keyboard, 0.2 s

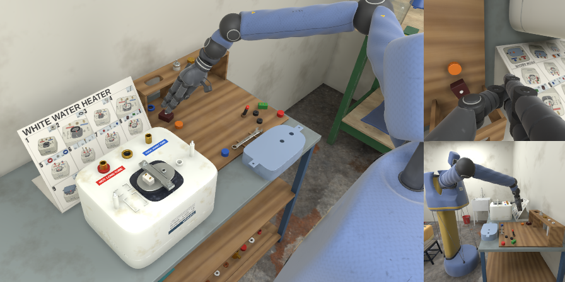R -76 944 1154, -52 84 -14, -63 -48 -61, 0, tips 0 18 174, 15 25 191, -15 25 191. Base. Camera 1113, 5 70 71, 100 -7 0

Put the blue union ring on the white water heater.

> d7 f27 w36 k6 e11 j1
